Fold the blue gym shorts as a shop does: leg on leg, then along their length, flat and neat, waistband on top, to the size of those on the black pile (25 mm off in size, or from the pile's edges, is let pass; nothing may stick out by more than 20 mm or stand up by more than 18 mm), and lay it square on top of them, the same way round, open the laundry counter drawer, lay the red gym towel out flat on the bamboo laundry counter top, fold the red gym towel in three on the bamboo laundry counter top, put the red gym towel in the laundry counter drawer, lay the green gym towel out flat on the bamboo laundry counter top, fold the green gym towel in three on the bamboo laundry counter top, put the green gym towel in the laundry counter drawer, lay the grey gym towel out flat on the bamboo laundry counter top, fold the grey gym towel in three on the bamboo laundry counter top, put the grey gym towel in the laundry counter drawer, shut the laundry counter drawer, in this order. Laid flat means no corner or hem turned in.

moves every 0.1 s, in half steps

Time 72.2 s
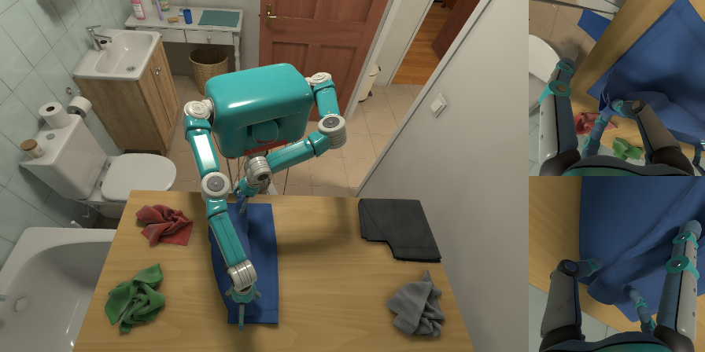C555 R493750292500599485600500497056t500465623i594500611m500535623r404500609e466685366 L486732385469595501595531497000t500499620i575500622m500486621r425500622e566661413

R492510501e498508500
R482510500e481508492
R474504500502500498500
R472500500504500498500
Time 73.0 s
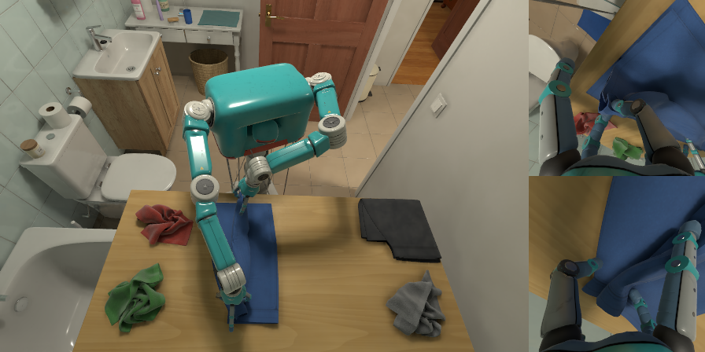C555 R484753291500599488600499498056t500465623i593500611m500535623r404500609e455686363 L486732385469595501595531497000t500499620i575500622m500486621r425500622e566661413

R468498503504500500500
R468496503
R466494501504500498500i502500498
R464492501
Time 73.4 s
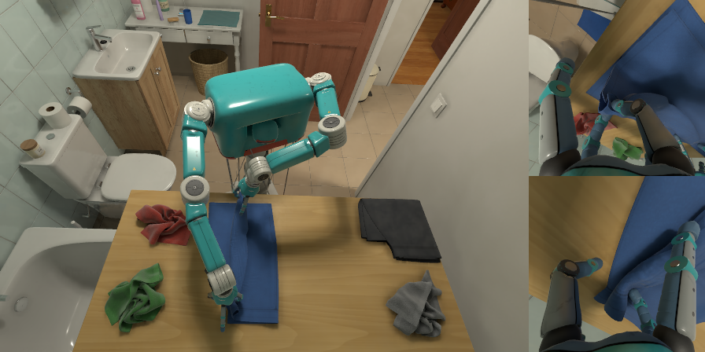C555 R476753291500600491600499498056t500465623i593500612m500535623r404500609e449686362 L486732385469595501595531497000t500499620i575500622m500486621r425500622e567661413

R468492503502500500500i502500498
R468492503502500500500i502500498
R468490503i504500496
R468486503
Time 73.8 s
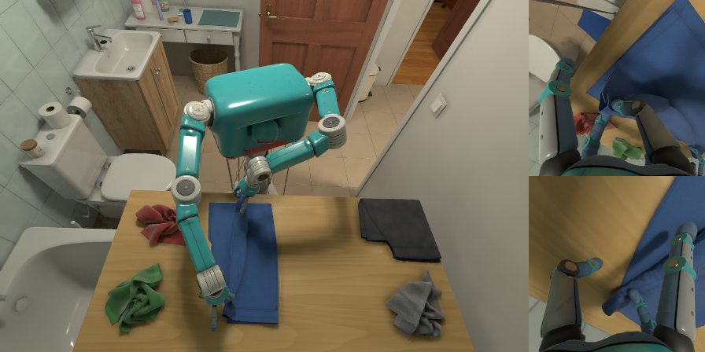C555 R469751291501600492600499498056t500465623i591500613m500535623r404500609e441685361 L486732385469595501595531497000t500499620i575500622m500486621r425500622e566661413

R468482503
R470478503
R474476504
R478476504
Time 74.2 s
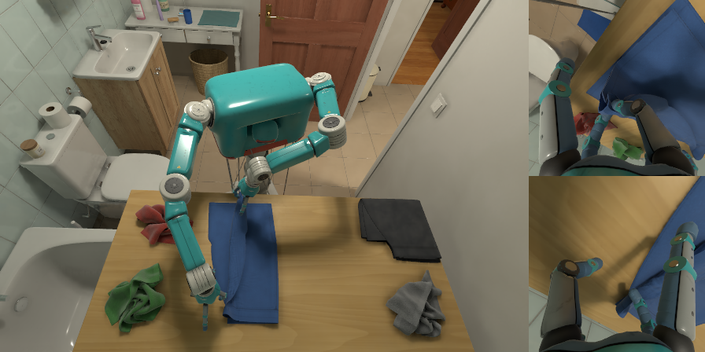C555 R463748292501600492600499498056t500465623i592500612m500535623r404500609e433682361 L486732385469595501595531497000t500499620i575500622m500486621r425500622e566661413

R480476504
R481476506
R483474509
R485474511
